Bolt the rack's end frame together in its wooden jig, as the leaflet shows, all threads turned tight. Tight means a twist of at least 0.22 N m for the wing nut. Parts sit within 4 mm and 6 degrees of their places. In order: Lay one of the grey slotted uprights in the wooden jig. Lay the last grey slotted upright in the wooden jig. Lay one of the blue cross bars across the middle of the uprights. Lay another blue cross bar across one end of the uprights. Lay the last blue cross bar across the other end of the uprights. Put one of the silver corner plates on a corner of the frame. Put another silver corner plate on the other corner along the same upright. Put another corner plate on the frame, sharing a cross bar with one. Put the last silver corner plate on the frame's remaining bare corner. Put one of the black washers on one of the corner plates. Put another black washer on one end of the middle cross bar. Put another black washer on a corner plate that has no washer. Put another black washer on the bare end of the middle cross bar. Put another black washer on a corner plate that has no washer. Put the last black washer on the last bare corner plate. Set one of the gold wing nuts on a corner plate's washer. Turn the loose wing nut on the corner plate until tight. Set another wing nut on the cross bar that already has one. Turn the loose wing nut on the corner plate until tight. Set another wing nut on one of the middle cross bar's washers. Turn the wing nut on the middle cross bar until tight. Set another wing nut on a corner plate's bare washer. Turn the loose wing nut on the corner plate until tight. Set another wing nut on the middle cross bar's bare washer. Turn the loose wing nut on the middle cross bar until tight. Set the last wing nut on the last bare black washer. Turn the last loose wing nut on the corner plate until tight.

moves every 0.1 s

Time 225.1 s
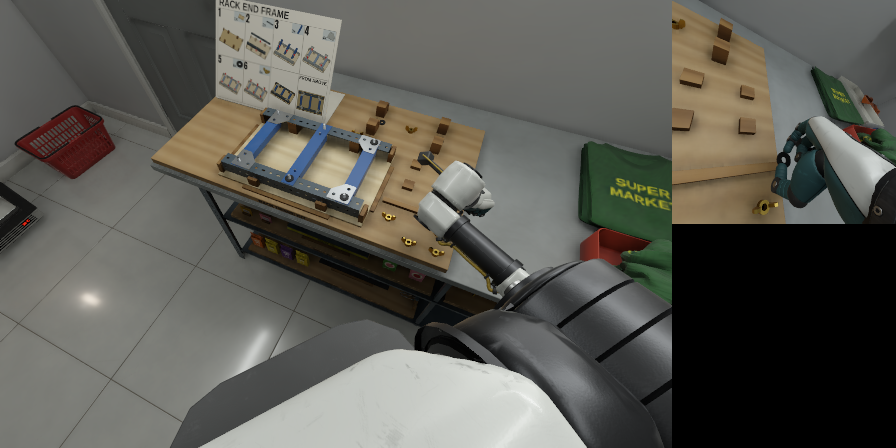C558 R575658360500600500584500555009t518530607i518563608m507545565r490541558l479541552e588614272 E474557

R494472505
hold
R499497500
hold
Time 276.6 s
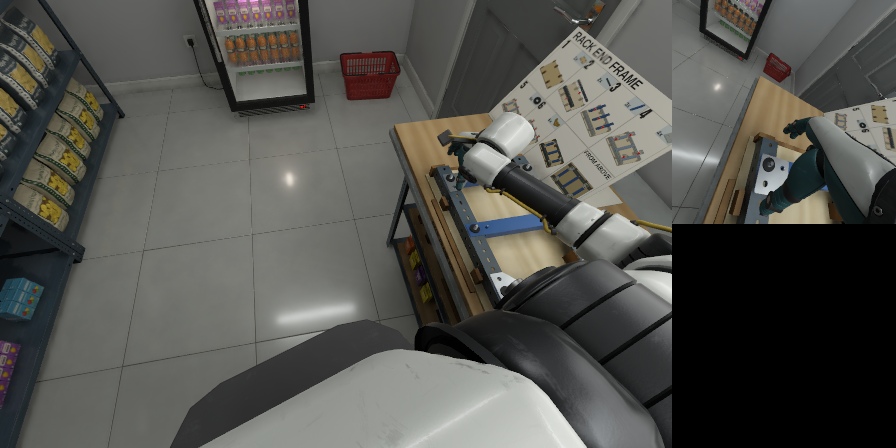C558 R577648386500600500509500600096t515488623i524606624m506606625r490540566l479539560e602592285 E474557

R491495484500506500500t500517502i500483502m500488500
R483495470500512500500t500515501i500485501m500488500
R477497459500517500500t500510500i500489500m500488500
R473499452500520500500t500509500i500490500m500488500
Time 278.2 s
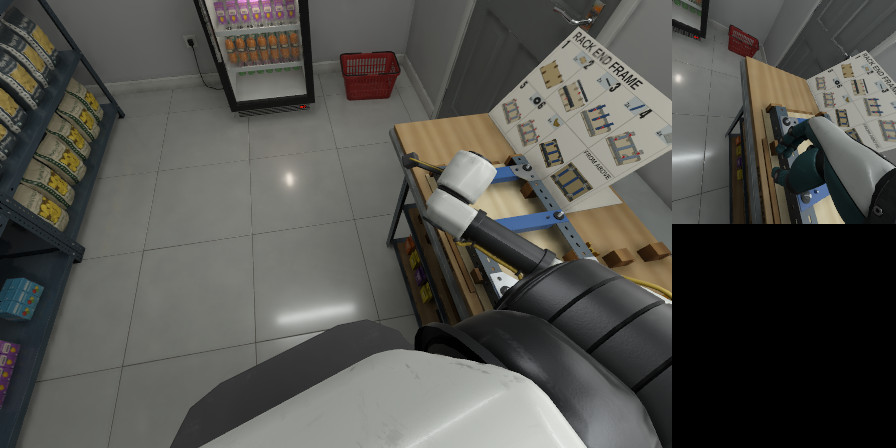C558 R563647360501600500545500589020t515529624i524564625m507565625r490540566l479539560e599603272 E474557

R497500501
Rt500499500
hold
hold
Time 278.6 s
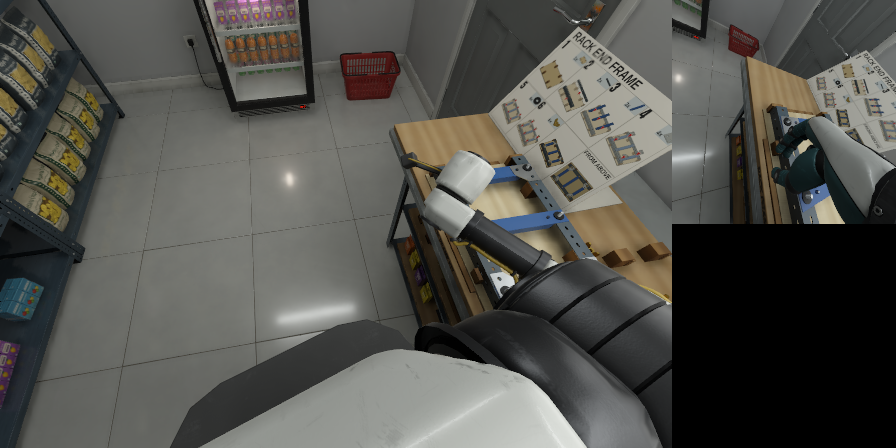C558 R562647361501600500545500589021t515529625i524564625m507565625r490540566l479539560e597605272 E474557

B499501497
B498505489
B496510477
B493516465
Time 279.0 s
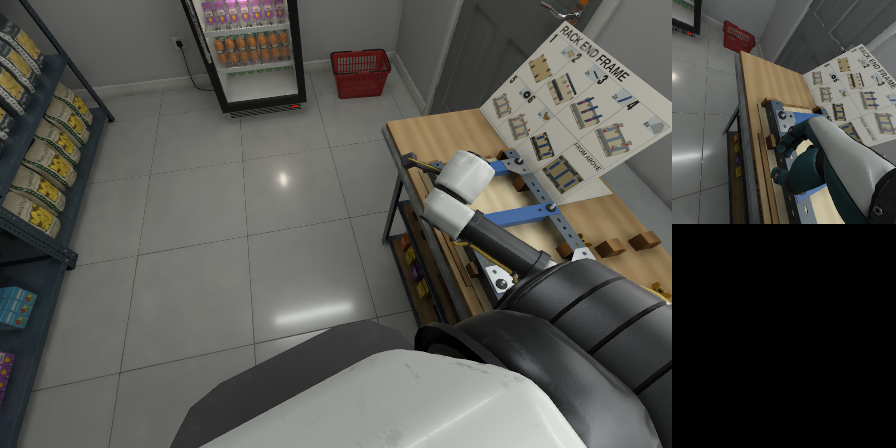C558 R562648360500600500545500589021t515529625i524564625m507565625r490540566l479539560e597605272 E474557

B490520454
B489525443
B488529434
B487532427
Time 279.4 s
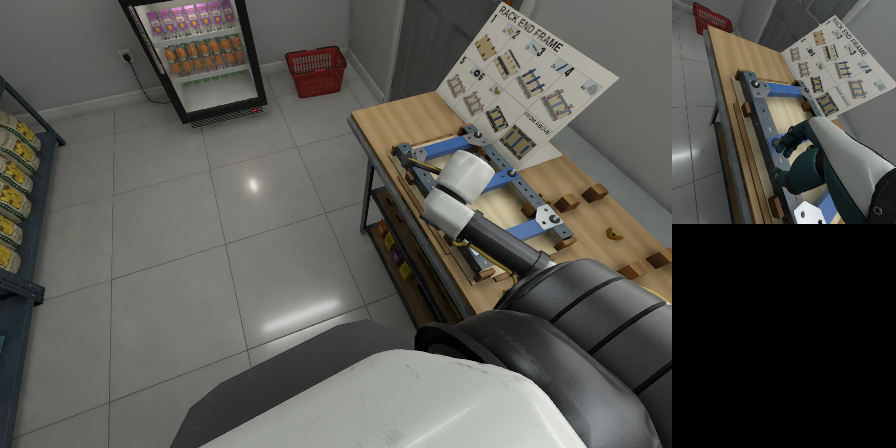C558 R562647360500600500545500589021t515529625i524564625m507565625r490540566l479539560e597605276 E474557

B486535421
B486535420
B485536418
B485535420
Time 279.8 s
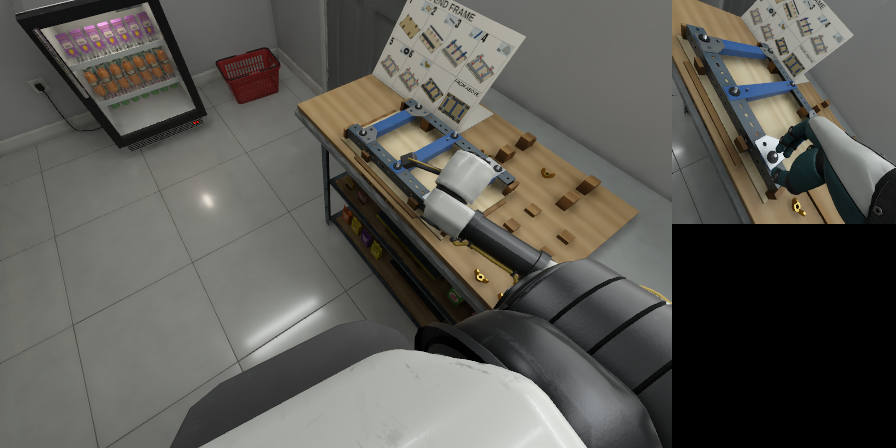C558 R562647361500600500545500589021t515529625i524564625m507565625r490540566l479539560e597605277 E474557

R499499501 B486534423
B487532428
B488528436
B490524445
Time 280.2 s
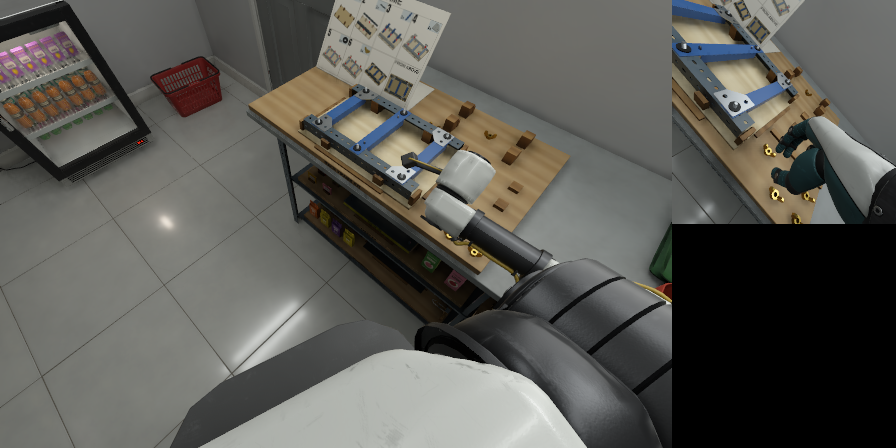C557 R563647361500600500545500589021t515528625i524564625m507565625r490540566l479539560e598604273 E474557

B492520454
B493515466
B495509478
hold
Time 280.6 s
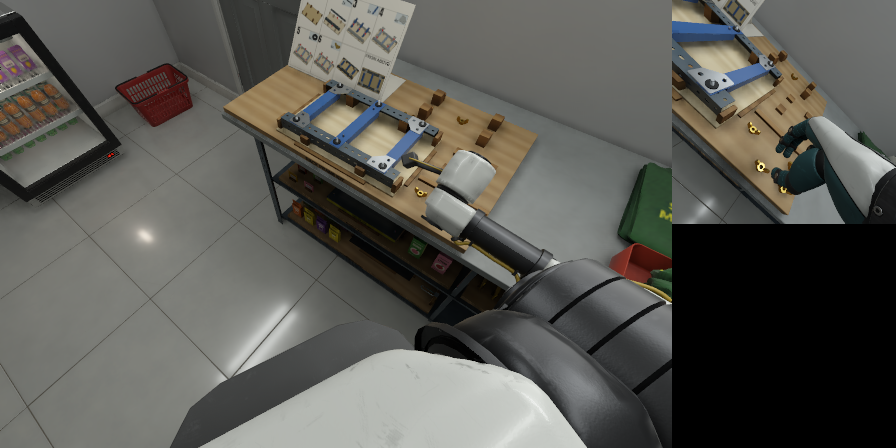C557 R563647361500600500545500589021t515528625i524564625m507565625r490540566l479539560e599604273 E474557

hold
hold
hold
hold
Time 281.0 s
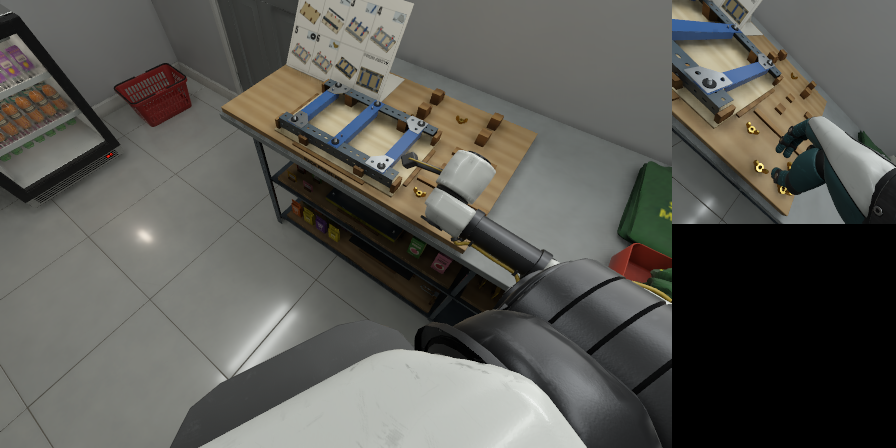C558 R562648360500600500545500589021t515528625i524564625m507565625r490540566l479539560e598604271 E474557

hold
hold
hold
hold
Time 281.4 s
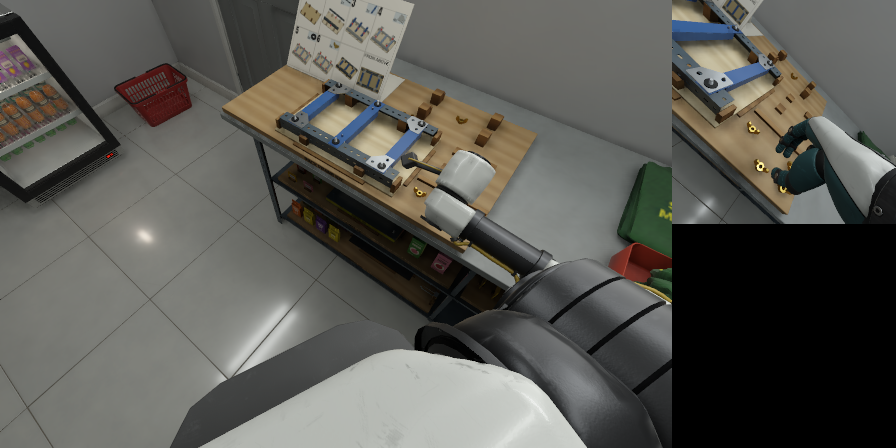C558 R562647361501600500545500589021t515528625i524564625m507565625r490540566l479539560e598604272 E474557

R500514501
R500528501
R500538501
R500536502500500500500
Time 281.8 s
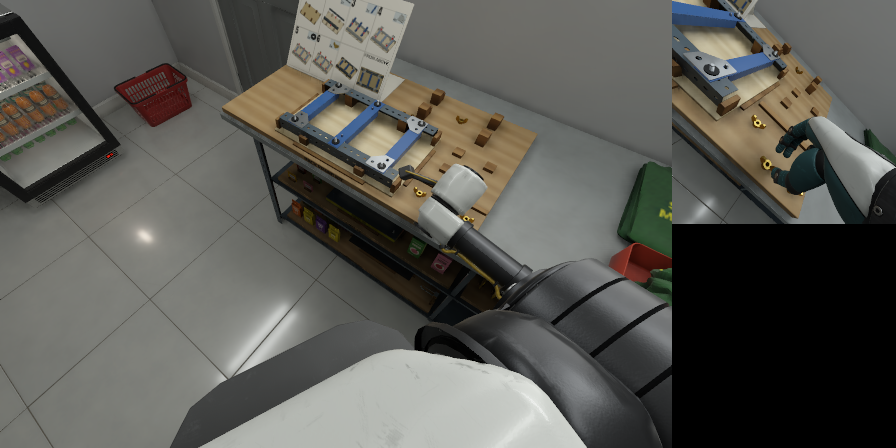C558 R563658361500600500545500589021t515528625i524564625m507565625r490540566l479539560e591612268 E474557

R500530502
R499522501
R499516500
R499513499
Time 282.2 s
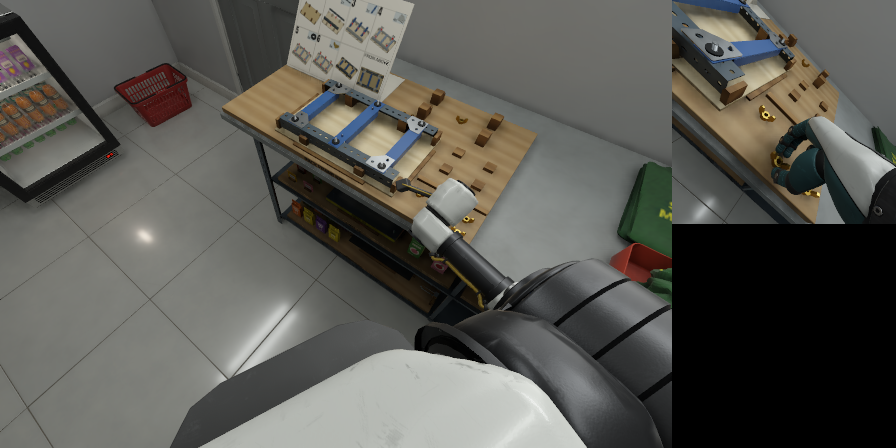C558 R563667361500600500545500589021t515528625i524564625m507565625r490540566l479539560e584617265 E474557

R499507499
hold
hold
Rt500505500i500496500m499495500
hold
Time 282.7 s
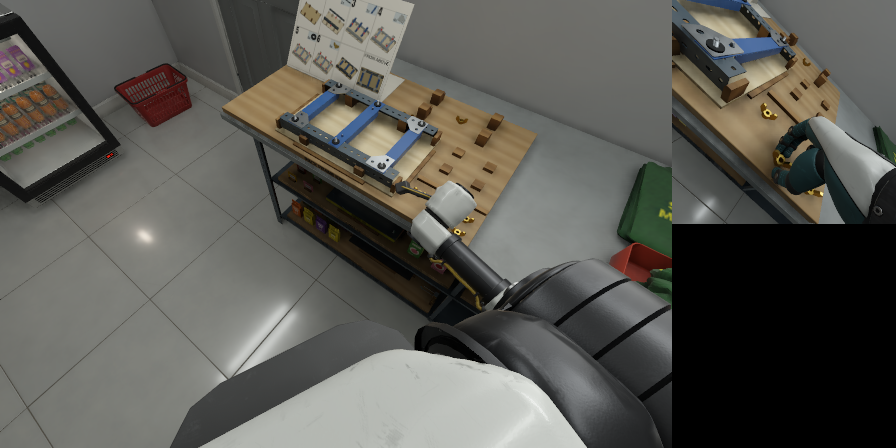C558 R563668362500600500545500589020t514529625i524563625m507564625r490540566l479539560e583618265 E474557

Rt501506500i500496500m500495500
Rt501507500i500496501m500495500
Rt501507499i500496500m500495500
Rt501508499i500495500m500495500
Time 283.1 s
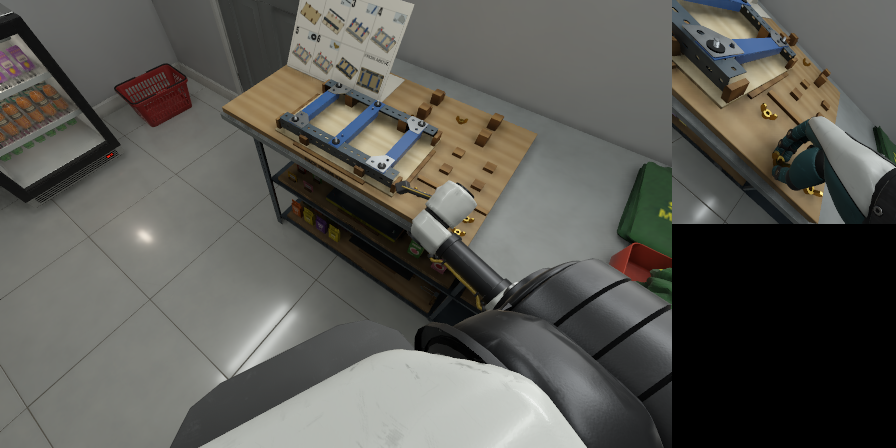C557 R563668362500600500545500589011t515532625i524558626m506558626r490540566l479539560e584618265 E474557

Rt500504499m500499500
Rt501510497i499497499m500497498
Rt501515495i498495498m500495497r500500497l500500498
Rt502519494i498493497m500493496l501500497
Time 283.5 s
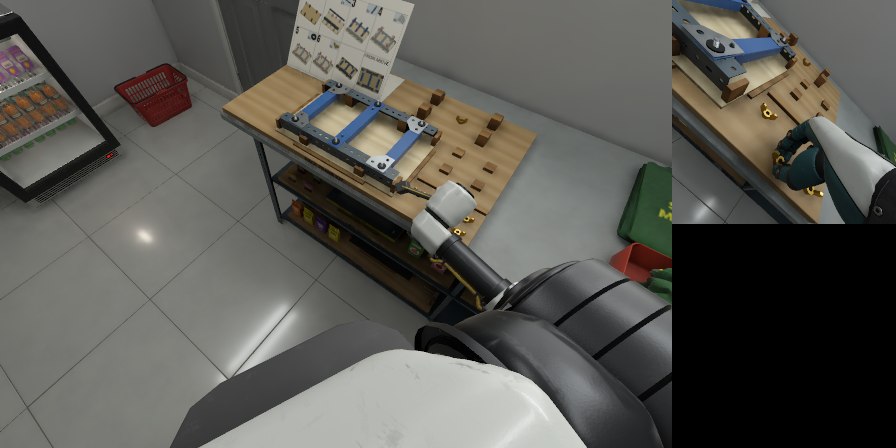C558 R563668362500600500545500589009t515533625i524557626m506557625r490540565l479539559e584618265 E474557

Rr500500497
Rr500500497l501501497
Rr500500497
Rr500500497l500500498
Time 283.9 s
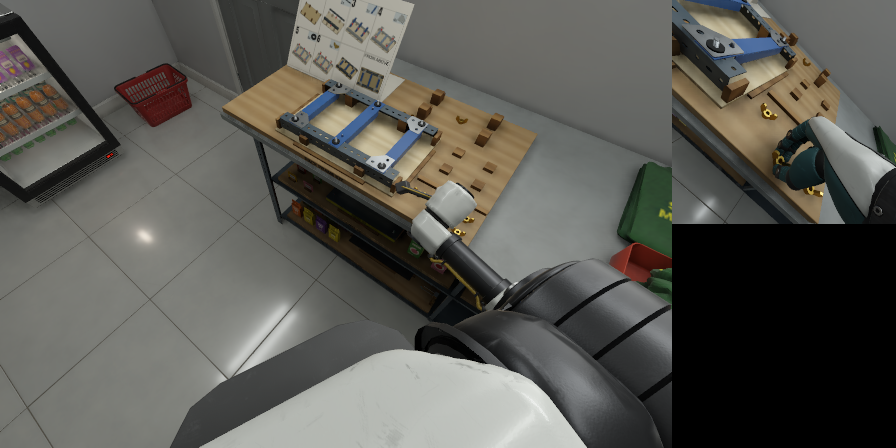C558 R563668362500600500545500589008t515534625i524557626m507557625r490540561l479540555e584618265 E474557

Rm499493497r500500497l500500498
hold
R499499500r500501498l500501498
R499496500
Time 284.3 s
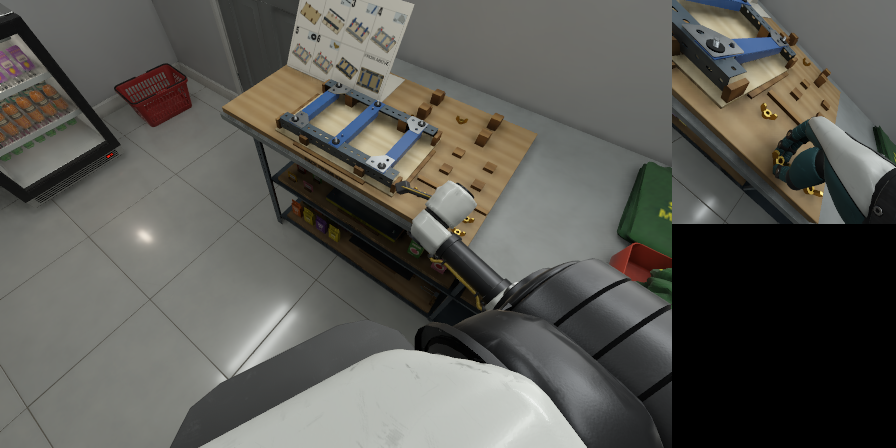C558 R563668361500600500545500589008t515534625i524557626m506557625r490541558l479540552e584618265 E474557

R499489501
R498479501t501514496i499493498m500494498r499501499l500501499
R495466504t501512497i499494498m500495498
R488454510500501500500r500501499l500501499
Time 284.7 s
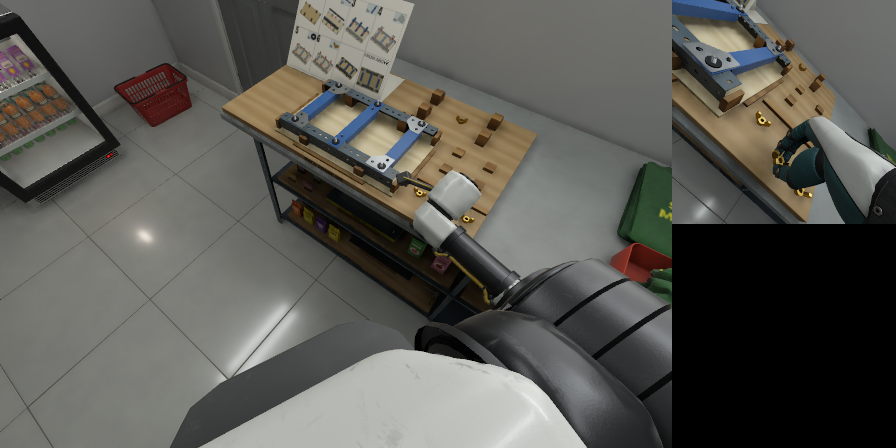C558 R562659362500600500546500589008t515534625i524557626m507557626r490542557l478541551e587616267 E474557

R479453522500503500500t501512496m499494497r500501499
R469463533500506500500
R462477541499507500500t502514496i498493498m499493497r500501499
R455488547499507500500t502512496i498494497m500494497
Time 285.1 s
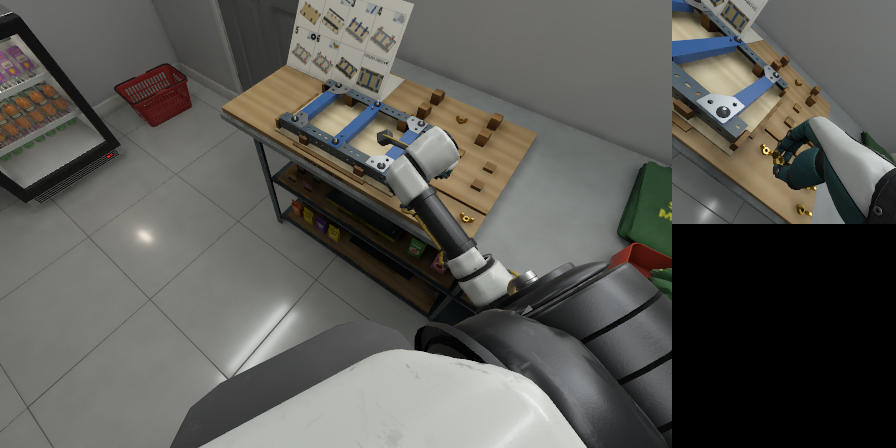C558 R550646375500600500552501585008t515534625i524558626m506557625r490543556l478542551e570622280 E474557

R452495550500507499500t502514496i498493497
R451499550500508499500t502515495i499492497m500493497
R456501546501507499500t501516495
R470508532501505500500
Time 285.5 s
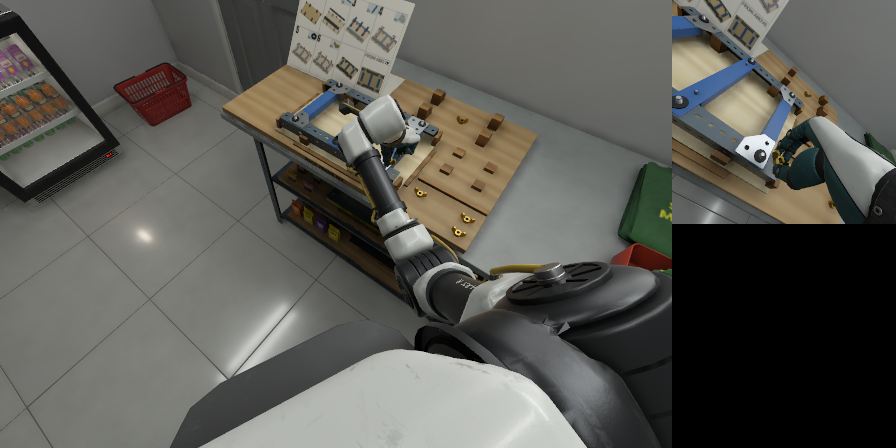C558 R533647394500600499560501580008t515534625i524557625m507557625r490543556l478542551e539621298 E474557

R484513517501503500500
R495510505
Rt502513496i498493498m499494497
R500499499t501511496i498494498
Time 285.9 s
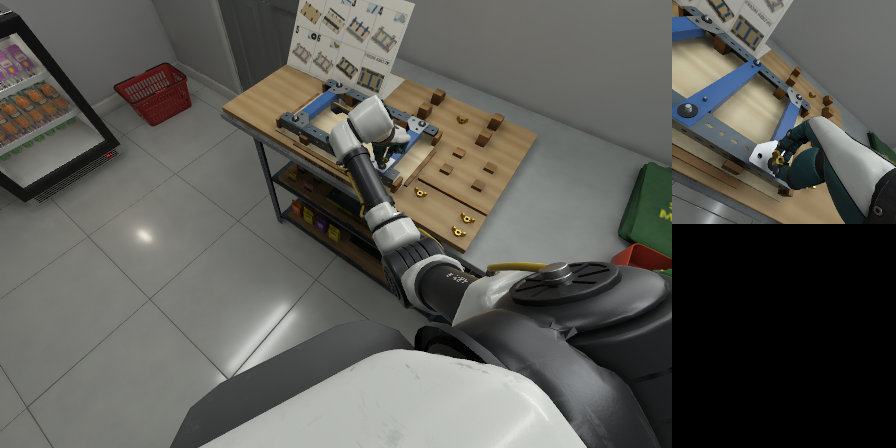C558 R531650397500600499562501579008t515534625i524557626m506557626r490543556l478542551e533619301 E474557

R499499499
Rm500495498
R500500499t501512497
R501501498
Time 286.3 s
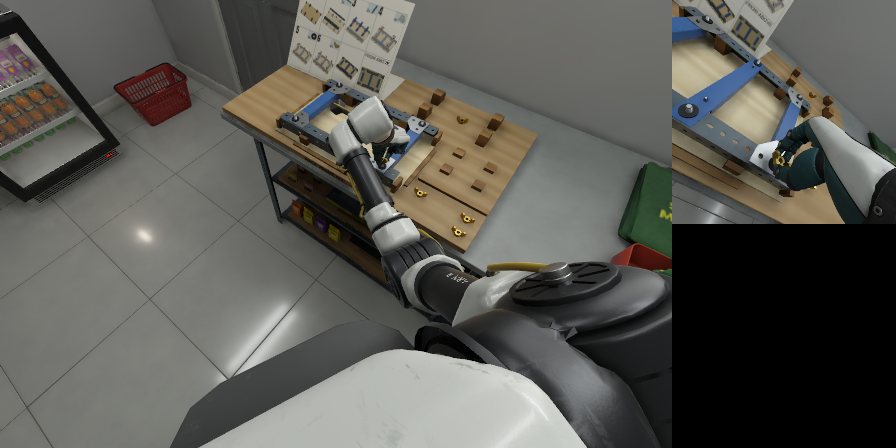C558 R531651397500600499562500579008t515534625i524557626m506557625r490543556l478542551e533619301 E474557

R502502498
R502501499
hold
R501500499
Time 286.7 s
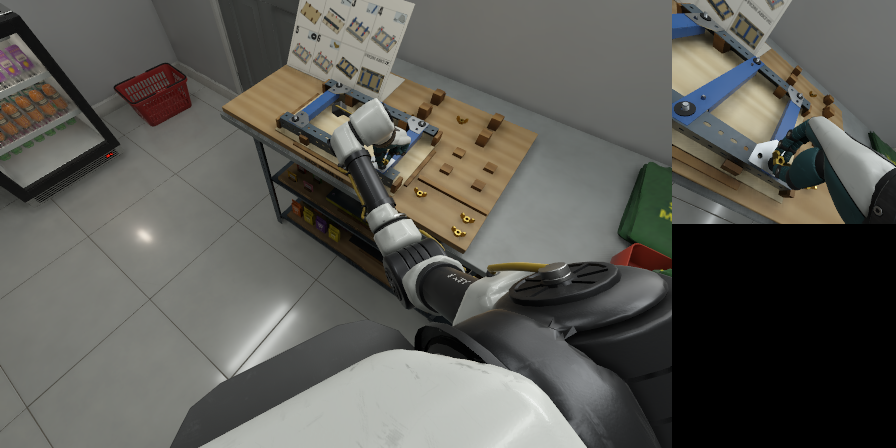C558 R531652397500600499562500579008t515534625i524557626m506557625r490543556l478542551e533619300 E474557

R500500498
R500501498
R499501499
R499502499
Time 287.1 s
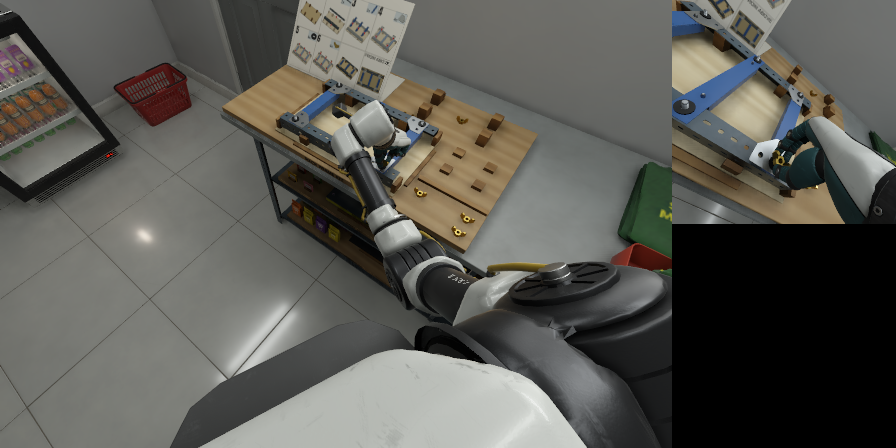C558 R531653397500600499562501579008t514534625i524557625m506557625r490543556l478542551e534620300 E474557

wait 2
Rt501509497i499496498m500496498
Rt500503500i500499500m500499500
Rt500499500i500501500m500501500
Rt500497500i500503500m500504500
Rt500495500i500505500m500506500r500500501
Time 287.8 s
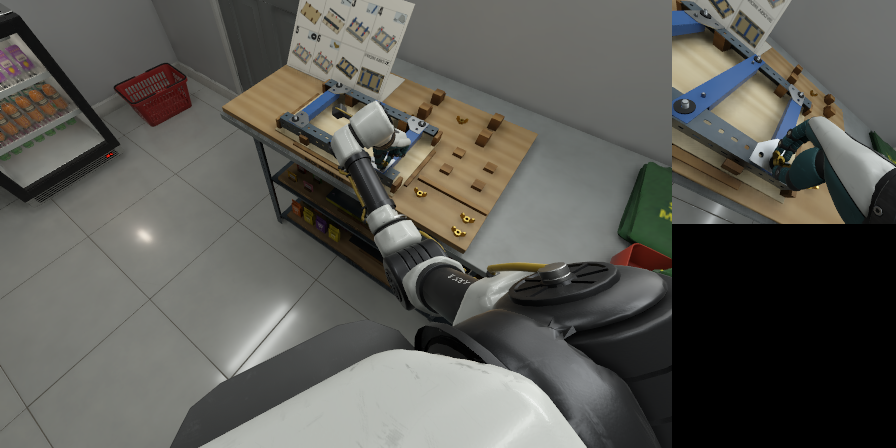C558 R531653397500600499562500579013t514531625i524559625m506559625r490543556l478542551e533620300 E474557

Rt501483499i501518500m500519500r500499502l500499501
Rt501486499i500516500r500498506l501498505
Rm500511500r500499504l500498504
Rt500498500l501499506
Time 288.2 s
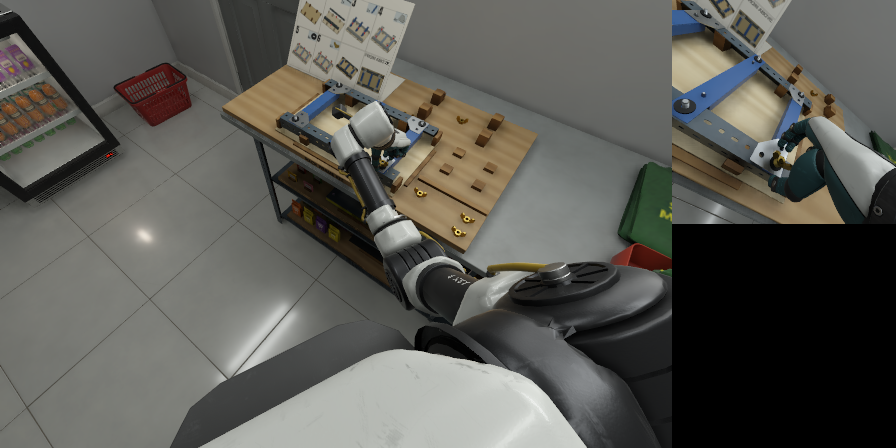C558 R531653397500600499562500579044t515517624i524576625m506576626r490541561l478540555e533620300 E474557

Rr500498503
Rr500498504l501500504
Rl500500502
Rr500500502
Rr500501501
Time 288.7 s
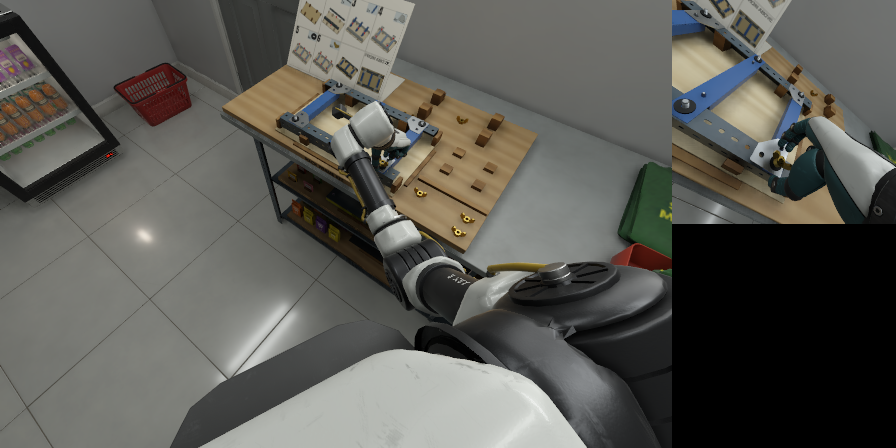C558 R531653397500600499562500579044t515517625i524576625m506577626r490539565l479539560e533620300 E474557

Rr500501501
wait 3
R501498498
hold
R501498497
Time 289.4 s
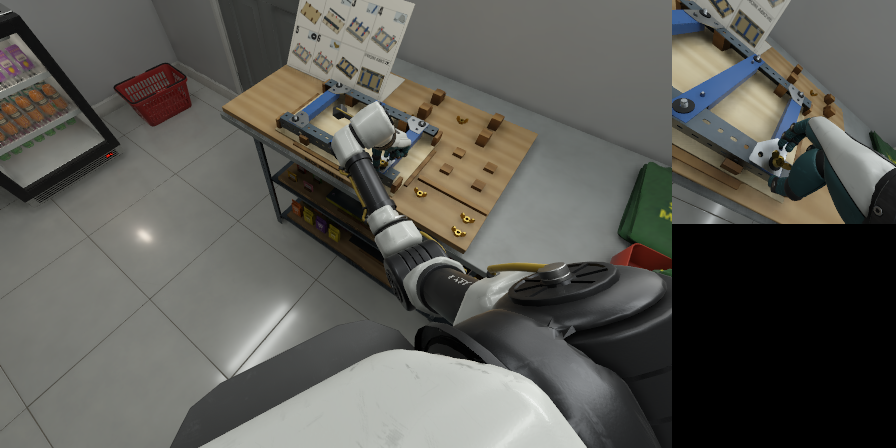C558 R532653397500600500562500579044t515517625i524576625m506577626r490540566l479539560e534620300 E474557

hold
hold
hold
R498495507
R498493514
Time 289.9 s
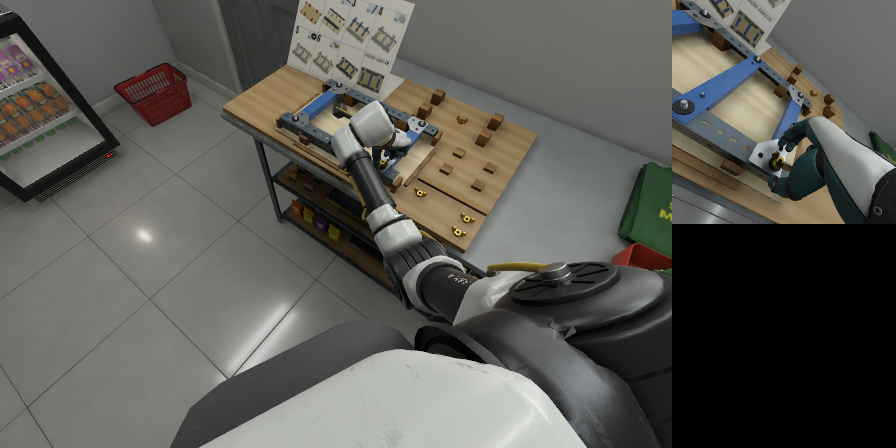C558 R531653399500600500562500579044t515517625i524576625m506577626r490540566l479539560e534620301 E474557

R499492516501499500500
R501495513500498500500
R503496512500497500500
R504497512501496500500
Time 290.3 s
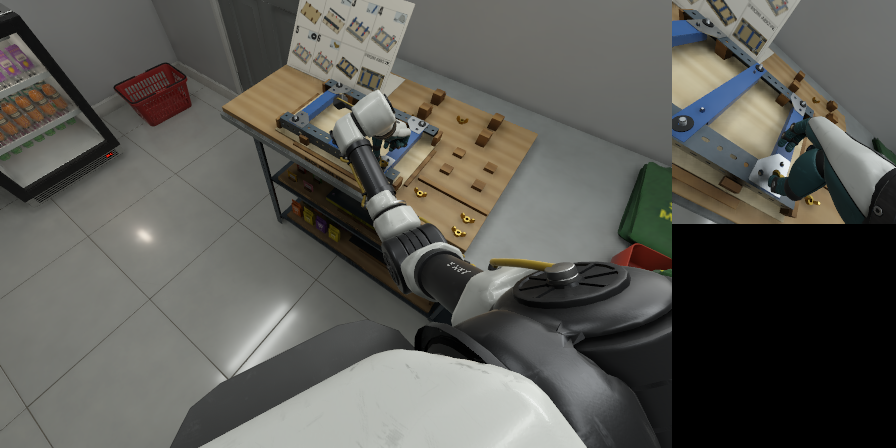C558 R532651404500600499560501580044t515517625i524576625m506577626r490540566l479539560e533616305 E474557

R506498511501495500500
R508498509501495500500
R511498505500494500500t501505500
R513498502500493500500t500507499
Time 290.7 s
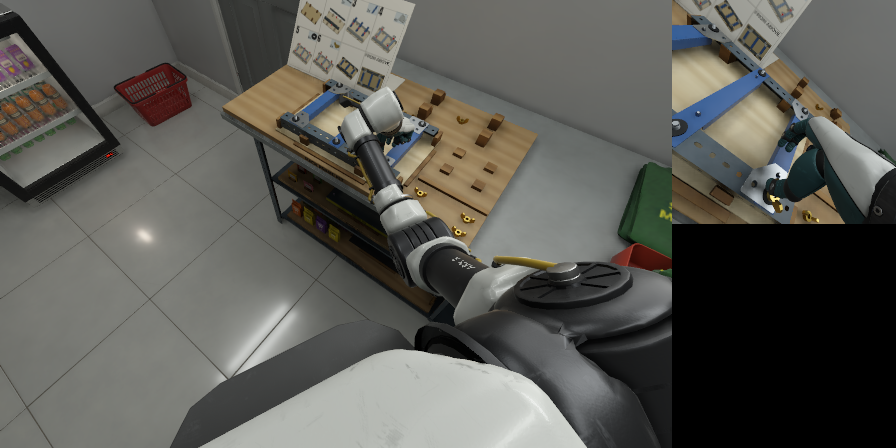C558 R535651408500600500553501585049t517513625i524576625m506577626r490540566l479539560e535614308 E474557

R513498497500492499500t499508499
R512498493501492499500t497508499
R509498488501492500500t496506499
R505499485500491500500t495503500
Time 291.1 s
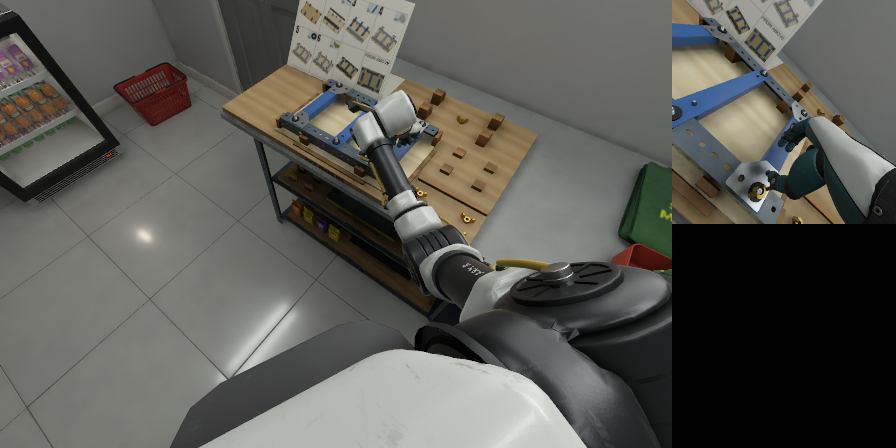C558 R539651405500600500544500590039t518522624i524576625m506577626r490540566l479539560e541616305 E474557

R500499484500491500500t495500500
R494499484500491500500t496497500
R490499487500491500500t497494500
R487499489500491500500t499492501
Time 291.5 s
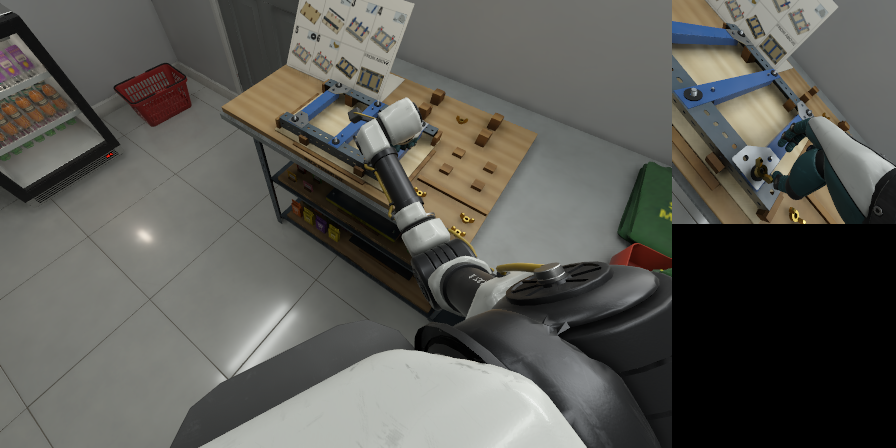C558 R537651401500600500532500595038t512523623i524576625m506577626r490540566l479539560e545619300 E474557

R484499493500491500500t500492501
R483499497500491500500t502492501
R483498502500491500500
R484498505500491500500t504495501
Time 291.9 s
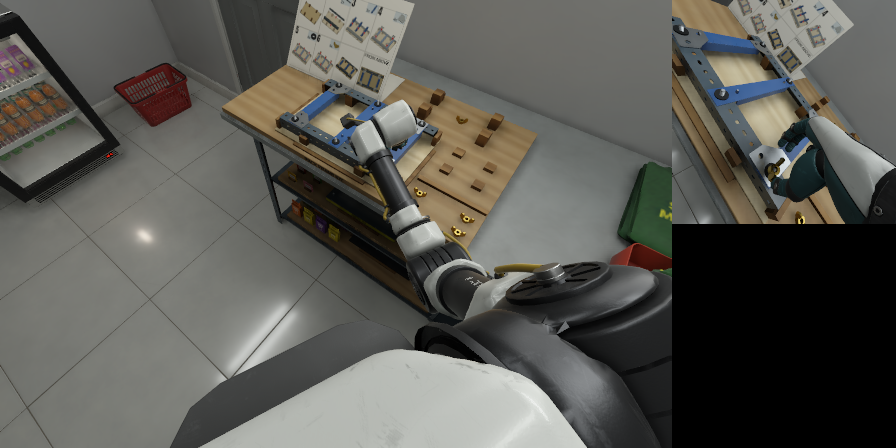C558 R532652400500600500522500598045t511517624i524576625m506577626r490540566l479539560e543620299 E474557

R487498509500492500500
R490498512500492501500t506499500
R494498513500492500500t506501500
R498498514500491500500t506504500
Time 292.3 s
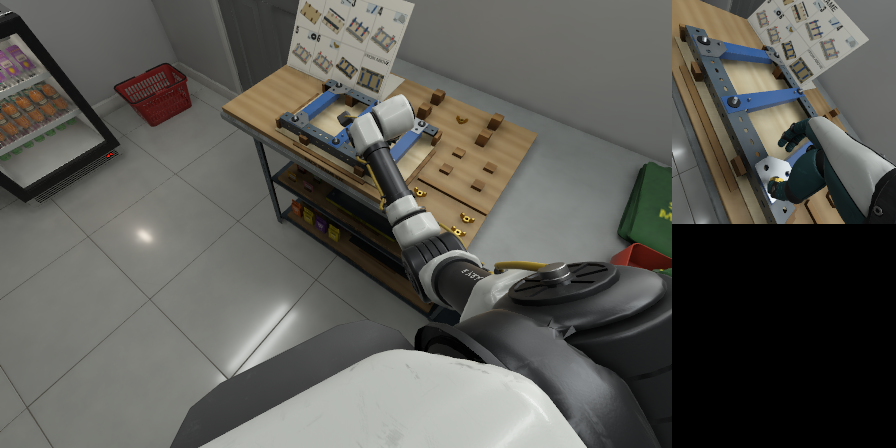C558 R528652405500600499509501600051t514510624i524576625m506577626r490540566l479539560e541618303 E474557

R503498512501491500500t505506500
R507498511501492500500t504508500
R510498507501492500500t502510500
R512497503500492500500t499511499
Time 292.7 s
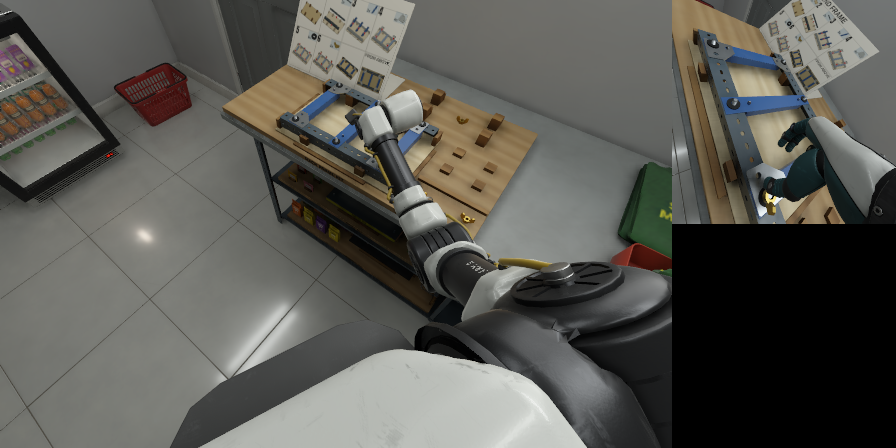C558 R530652409500600500497500600047t521514625i524576625m506577626r490540566l479539560e543615306 E474557

R513498498500491500500t497510499
R513498494500491500500t495507499
R511499489500491500500t494503500
R508499485500491500500t493500500
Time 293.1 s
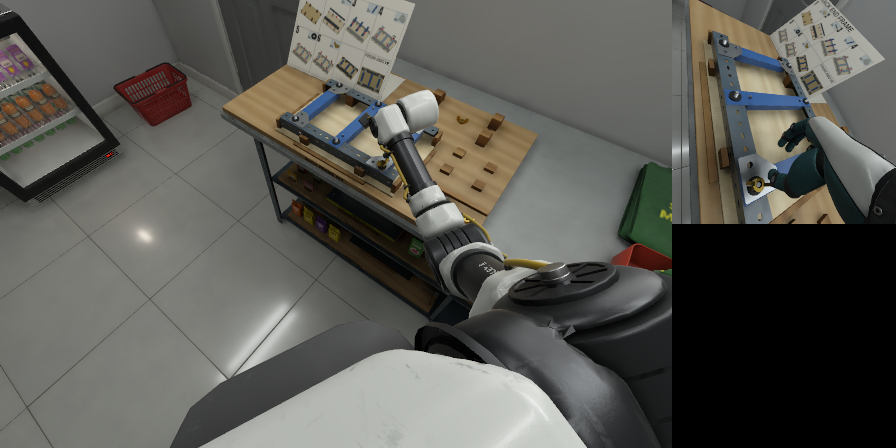C558 R534651407499600500486500599037t519525624i524576625m506577626r490540566l479539560e550615305 E474557

R503500483500491499500t493497500
R499500483500491499500t494494500
R493500483500492500500t496492501
R489499485500492500500t499492501
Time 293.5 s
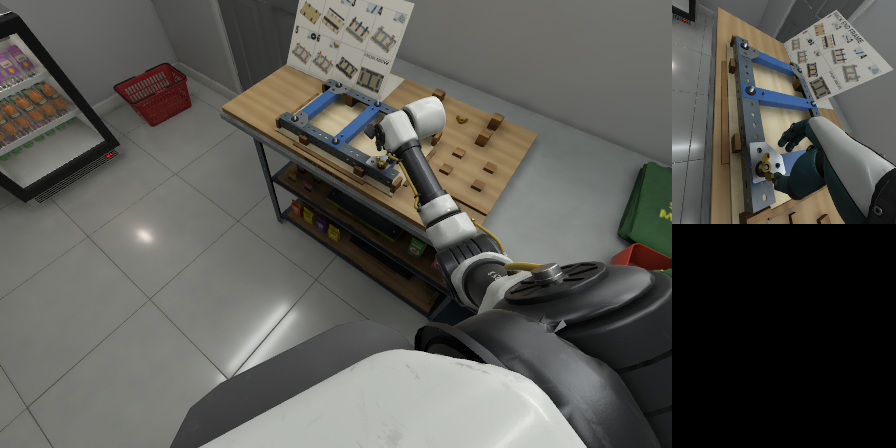C558 R533652401500600500474500597039t511522624i524576625m506577626r490540566l479539560e555617301 E474557

R486499489500491500500t501492501
R484498493500491500500t503493501
R483498498500491500500t504494501
R483498502500492500500t505496500
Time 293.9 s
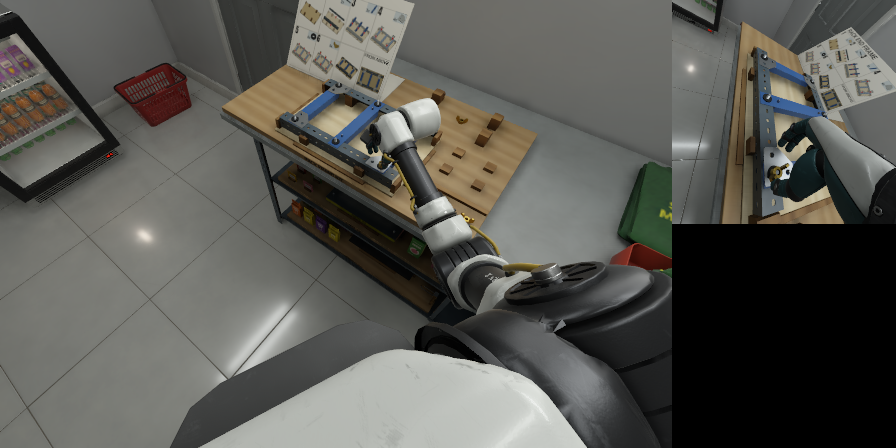C558 R528652399501600500464500593046t510515624i524576625m506577626r490540566l479539560e553618300 E474557

R486499506500492500500t506498500
R488498508500492501500t507501500
R492498511500491501500t507504500
R495498512500491500500t506507500
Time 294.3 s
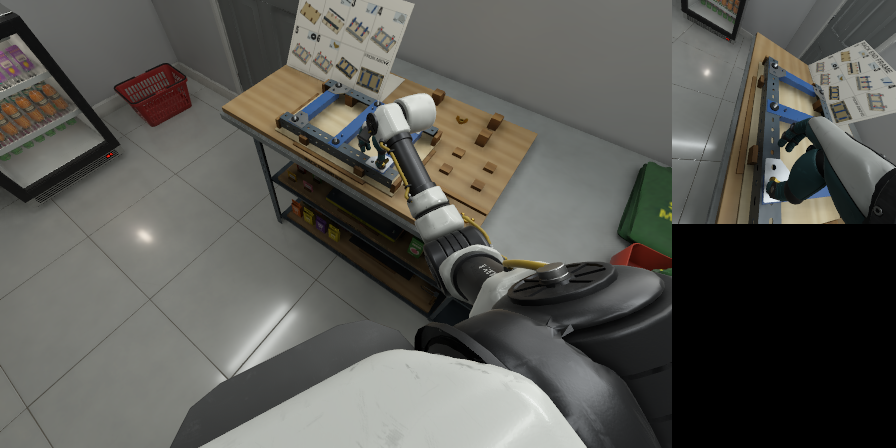C558 R524652403500600500452500588052t516509624i524576625m506577626r490540566l479539560e550616304 E474557

R500498513500492500500t504509500
R504498511501492500500t502511500
R509497509501492500500t499511499
R512497506501491500500t496510499
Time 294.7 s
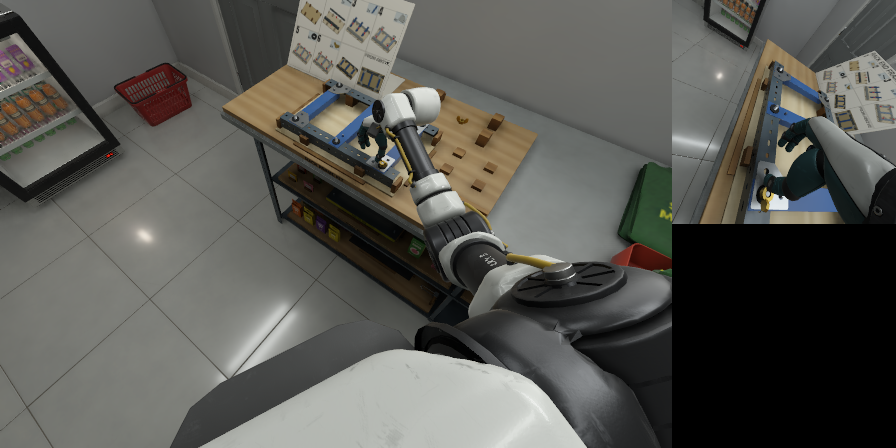C558 R525652407500600500442500582045t522517624i524576625m506577626r490540566l479539560e550612309 E474557

R514497501501491500500t494508499
R514498497501491500500t492505500
R514498491500492500500t492500500
R511498487500492500500t493496500
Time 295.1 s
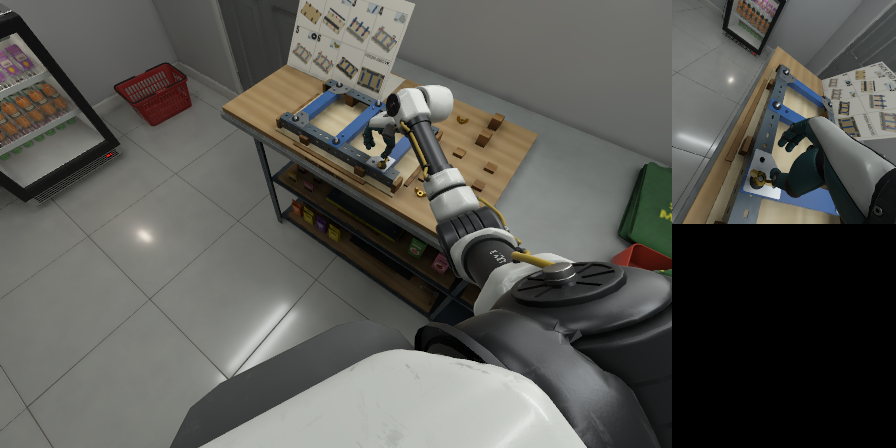C558 R529652406499600500434499575035t517526623i524576625m506577626r490540566l479539560e555610310 E474557

R507499484500491499500t494493501
R502499483500491499500t496491501
R498499482500491500500t498490501
R493498483500491500500t501491501
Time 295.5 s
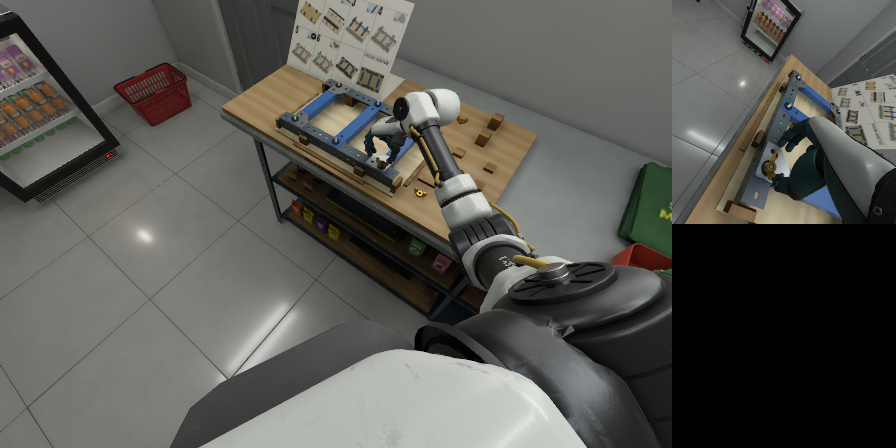C558 R530652399500600500424500566042t510520624i524576625m506577626r490540566l479539560e559611307 E474557

R489498486500491500500t503493501
R485498490500492500500t505495500
R484499494499492500500t506497500
R484498498500492500500t506499500
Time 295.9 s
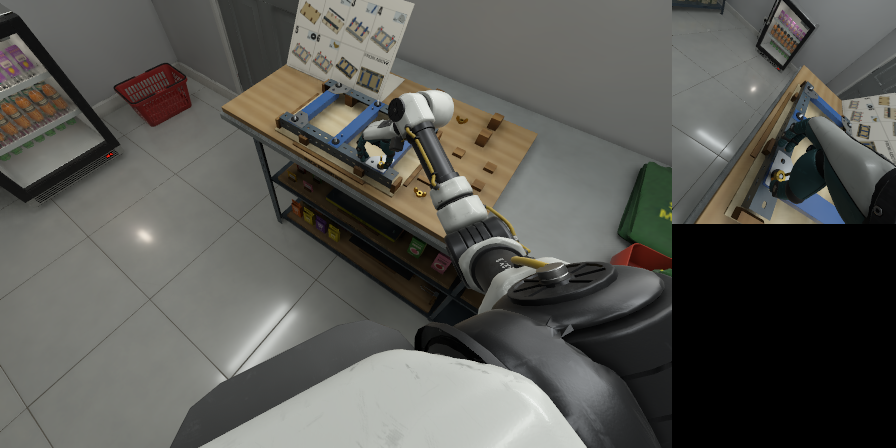C558 R524652396500600500417500556049t512512624i524576625m506577626r490540566l479539560e558612306 E474557

R486498503500491500500t506502500
R487498506500491500500t506504500
R490498509500492500500t505506500
R494498511500493501500t503508500
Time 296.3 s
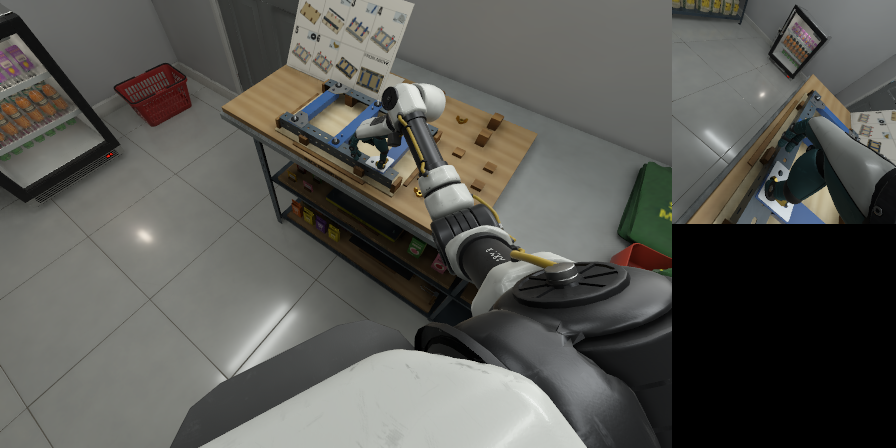C558 R521652399501600500411501546052t519510624i524576625m506577626r490540566l479539560e552610311 E474557

R498498512500494501500t501510500
R503497512501494500500t497511500
R508497510501495500500t495510500
R512497508501496500500t493508499
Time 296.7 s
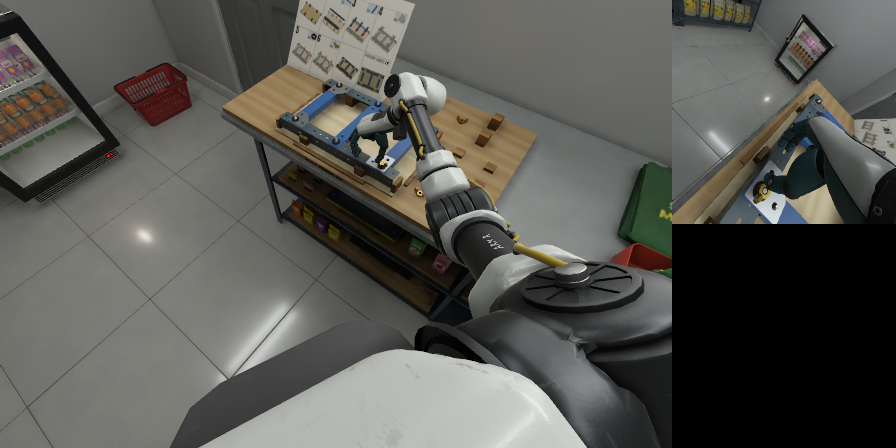C558 R522652403500600499408500540043t523518625i524576625m506577626r490540566l479539560e550605317 E474557

R514498504501497500500t491507499
R515498501501497499500t489504499
R514499496t490499500
R512499491t493495500
